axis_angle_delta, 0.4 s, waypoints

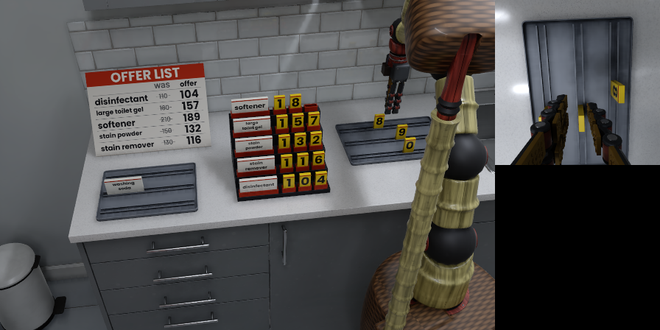R 600 -276 162, 1 1 -100, 94 -35 1, 26. Base. Camera -540 814 1142, 70 -33 -63, -45 -89 -3

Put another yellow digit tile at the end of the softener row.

position: -1.6 -6.1 -5.6; rotation: -1.00 0.04 -0.07 0.6
base: 0.0 0.0 0.0
